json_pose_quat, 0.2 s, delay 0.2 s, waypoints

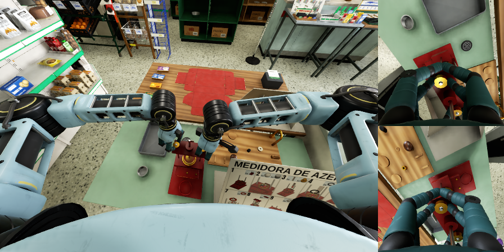R 318 -77 251, 0 0 -100, -84 55 0, 0, tips 18 -7 127, 19 4 127, -19 18 131, -19 -18 131. L 357 63 251, 0 0 -100, 83 -55 0, 0, tips 19 7 126, 19 -4 125, -19 -18 131, -19 18 130. Base. Camera 124 -2 729, 55 -1 -84, -2 -100 0
{"right": {"position": [0.318, -0.077, 0.251], "rotation": [0.000, 0.475, -0.880, -0.001], "gripper": 0.000, "thumb": [0.018, -0.007, 0.127], "index": [0.019, 0.004, 0.127], "middle": [-0.019, 0.018, 0.131], "ring": [-0.019, -0.018, 0.131]}, "left": {"position": [0.357, 0.063, 0.251], "rotation": [0.002, -0.880, -0.474, 0.000], "gripper": 0.000, "thumb": [0.019, 0.007, 0.126], "index": [0.019, -0.004, 0.125], "middle": [-0.019, -0.018, 0.131], "ring": [-0.019, 0.018, 0.130]}, "base": [0.000, 0.000, 0.000]}

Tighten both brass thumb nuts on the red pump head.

{"right": {"position": [0.311, -0.069, 0.252], "rotation": [0.001, 0.218, -0.976, -0.001], "thumb": [0.018, 0.003, 0.123], "index": [0.019, -0.011, 0.119], "middle": [-0.019, -0.010, 0.116], "ring": [-0.019, 0.011, 0.116]}, "left": {"position": [0.363, 0.054, 0.252], "rotation": [0.002, -0.976, -0.217, 0.000], "thumb": [0.019, -0.002, 0.122], "index": [0.019, 0.010, 0.117], "middle": [-0.019, 0.013, 0.115], "ring": [-0.019, -0.012, 0.115]}}
